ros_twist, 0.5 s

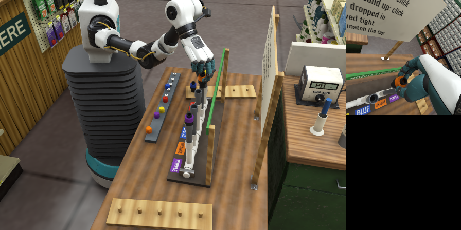R 485 -631 343, 0 -1 -100, 58 -81 1, 20, tips 14 29 124, 24 64 125, 6 64 125, -10 42 56, -22 42 51. Base. Camera 405 -1481 906, -2 76 -65, 100 0 -3

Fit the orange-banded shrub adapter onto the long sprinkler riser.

twist: {linear: {x: -0.045, y: -0.067, z: -0.086}, angular: {x: 0.01, y: 0.00, z: 0.04}}
gripper: {position: 0.006}
thumb: {thumb_x: 0.000, thumb_y: 0.000, thumb_z: 0.000}
index: {index_x: 0.000, index_y: 0.000, index_z: 0.000}
middle: {middle_x: 0.000, middle_y: 0.000, middle_z: 0.000}
ring: {ring_x: 0.001, ring_y: 0.002, ring_z: -0.002}
little: {little_x: 0.000, little_y: 0.000, little_z: 0.000}
cmd_vel: {linear: {x: 0.000, y: 0.000}, angular: {z: 0.000}}
